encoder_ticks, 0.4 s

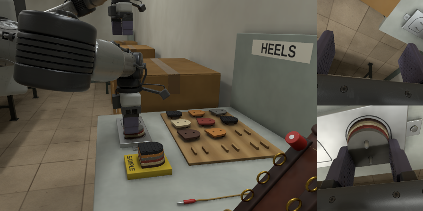R joints 98 83 -111 136 81 -80 72, 329 -362 825, 0 0 -100, -32 -95 1, 50. L joints 113 11 -86 93 113 -97 84, 447 -41 1083, 0 0 -100, 0 -100 0, 94. Torso joints 201. Base. Camera 63 -974 1091, 49 82 -30, 86 -51 0
3166,2989,780,3598,2971,1133,2873,50,3331,2175,1068,3104,3333,947,3001,94,201,0,0,2048

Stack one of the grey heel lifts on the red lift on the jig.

3165,2989,780,3598,2970,1133,2873,61,3331,2175,1068,3104,3333,947,3002,94,201,0,0,2048
